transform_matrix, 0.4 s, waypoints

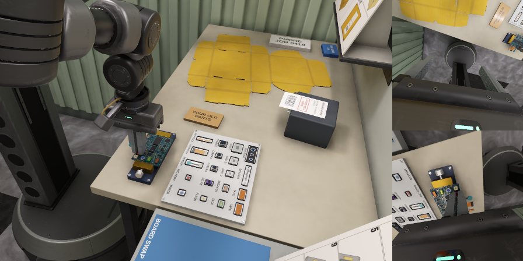R 417 -240 40, 0 0 -100, -100 8 0, 5. L 362 137 308, 0 0 -100, 0 -100 0, 110. Base. Camera 637 -710 530, -14 75 -65, 98 21 4
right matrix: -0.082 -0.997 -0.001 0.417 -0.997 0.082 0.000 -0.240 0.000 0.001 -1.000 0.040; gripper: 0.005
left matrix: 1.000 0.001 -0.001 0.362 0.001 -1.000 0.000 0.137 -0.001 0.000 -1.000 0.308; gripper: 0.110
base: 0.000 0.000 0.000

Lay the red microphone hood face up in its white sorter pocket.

right matrix: -0.081 -0.997 0.000 0.424 -0.997 0.081 0.001 -0.243 -0.001 0.000 -1.000 0.049; gripper: 0.000
left matrix: 1.000 0.001 0.000 0.362 0.001 -1.000 0.000 0.136 0.000 0.000 -1.000 0.308
